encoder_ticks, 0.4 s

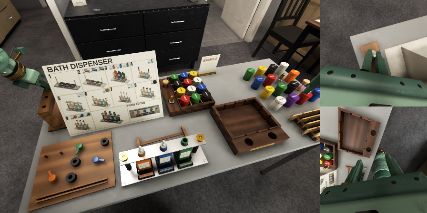R joints 132 78 -114 109 -121 118 -145, 415 -424 310, 1 1 -100, -71 -71 -1, 59. L joints 87 53 -93 50 118 -62 -4, 637 500 140, 40 -9 -91, -24 -97 0, 11. Torso joints 313. Base. Head 0 51. Camera 152 0 593, 63 0 -78, 0 -100 0
3545,2940,754,3290,674,3392,400,59,3033,2653,986,2616,3390,1342,2001,11,313,0,0,2048,2047,2628

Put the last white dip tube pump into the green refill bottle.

3545,2940,754,3290,674,3393,400,59,3070,2671,988,2648,3385,1300,2038,0,313,0,0,2048,2047,2628
